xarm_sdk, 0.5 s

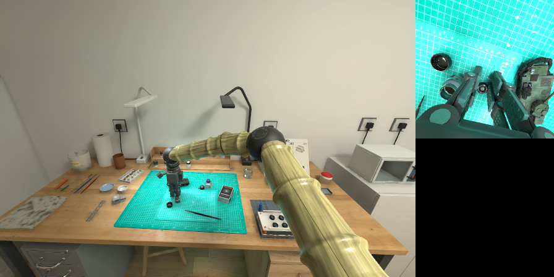R 884 46 26, -1 -1 -100, 98 -19 -1, 21. Base. Camera 142 -15 646, 91 -15 -38, -16 -99 0
arm.set_servo_cartesian([884.1, 46.0, 26.3, -179.5, 0.6, 78.8])
arm.set_gripper_position(160)
base.move(0.0, 0.0, 0.0)

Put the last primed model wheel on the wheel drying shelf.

arm.set_servo_cartesian([884.1, 45.8, 62.1, -179.6, 0.6, 78.8])
arm.set_gripper_position(0)
